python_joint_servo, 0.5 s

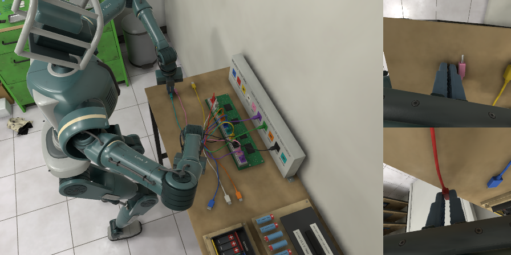R joints 103 55 -129 122 -95 97 6, 302 -343 38, -28 -50 -82, 86 -50 1, 10. L joints 99 36 -118 116 -94 66 -19, 383 130 18, 0 0 -100, 99 -15 0, 3. Torso joints 342. Base. Camera 158 -799 1112, 19 53 -82, 94 -33 0
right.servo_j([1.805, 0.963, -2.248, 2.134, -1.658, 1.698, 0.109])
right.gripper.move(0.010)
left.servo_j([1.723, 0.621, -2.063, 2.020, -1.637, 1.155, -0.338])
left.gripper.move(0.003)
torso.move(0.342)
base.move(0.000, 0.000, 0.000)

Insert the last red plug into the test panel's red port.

right.servo_j([1.947, 0.854, -2.118, 2.223, -1.580, 1.831, -0.076])
right.gripper.move(0.000)
left.gripper.move(0.000)
